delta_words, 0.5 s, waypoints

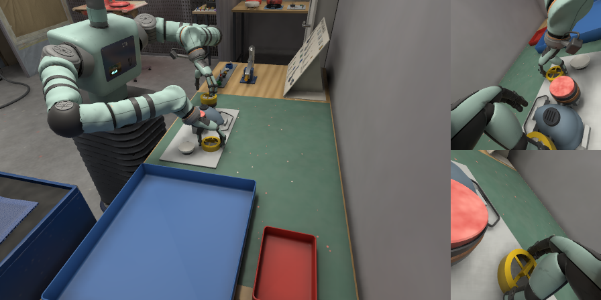R -68 537 722, 0 100 0, 100 0 -2, 60, tips 13 5 105, 17 78 105, 3 77 105. L -93 430 919, -6 100 -7, -73 0 68, 68, tips 12 1 104, 18 -80 106, 3 -80 105. Base. Camera 1410, -2 62 78, 100 3 0

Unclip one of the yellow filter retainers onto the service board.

R right 0 open 7t500496500i500504500m500504500 L right 0t500500500i500500500m500500500 B500500500
